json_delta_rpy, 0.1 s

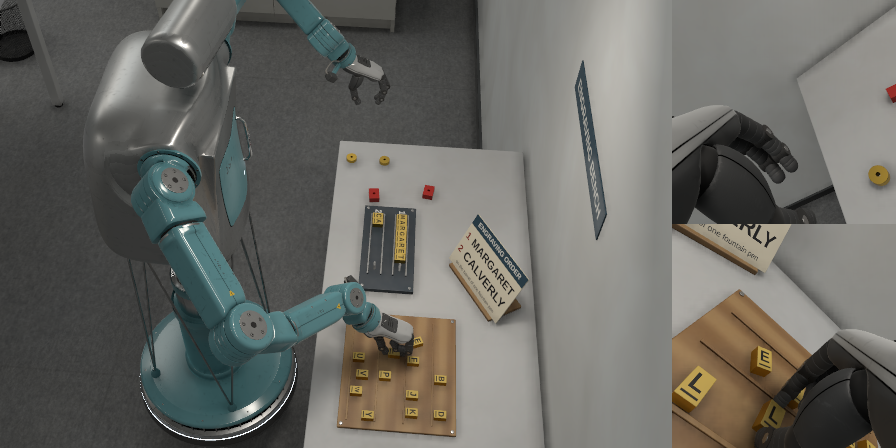R 509 -279 827, 4 -2 -100, 100 -7 4, 12, tips 15 27 124, 15 63 125, 6 44 73. L 407 369 979, 0 -1 -100, -97 -24 0, 35, tips 15 -22 124, 24 -72 125, 6 -72 125. Base. Camera 458 -1265 2446, -5 64 -77, 100 8 0

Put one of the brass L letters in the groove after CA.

{"right": {"position": {"x": -0.3, "y": 0.5, "z": 0.5}, "grip": 0.00, "thumb": {"thumb_x": 0.1, "thumb_y": 1.2, "thumb_z": -0.7}, "index": {"index_x": 0.1, "index_y": -1.0, "index_z": -0.5}, "middle": {"middle_x": 0.0, "middle_y": 0.1, "middle_z": -1.2}}}
